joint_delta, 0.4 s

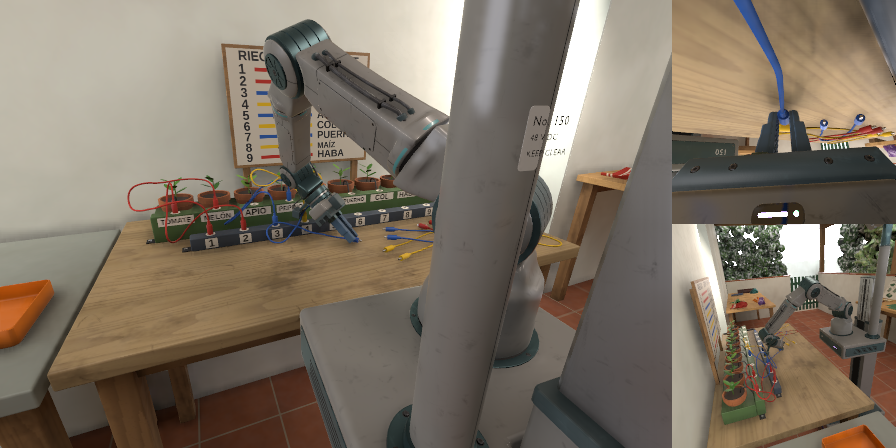R joints -33 56 -29 92 -5 71 -40, 505 3 24, -45 -54 -71, 78 -63 -1, 13. Torso joints 507. Base. Camera -228 299 367, 88 -30 -36, -32 -95 1

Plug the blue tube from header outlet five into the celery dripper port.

R492351512543579495545487 B500500500
